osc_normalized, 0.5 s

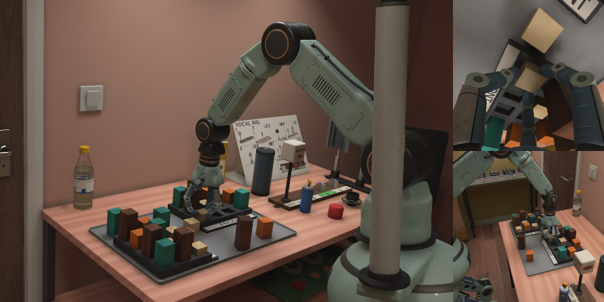R 505 -60 49, 1 0 -100, 99 -16 1, 35, tips 0 -21 146, 24 14 146, -24 13 147. Base. Camera -327 1061 646, 55 -79 -28, -80 -59 11

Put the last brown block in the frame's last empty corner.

[-0.163, 0.032, 0.309, 0.000, -0.004, -0.126, 0.30, 0.000, -0.072, 0.002, 0.028, 0.018, 0.002, -0.027, 0.018, 0.002, 0.000, 0.000, 0.000]
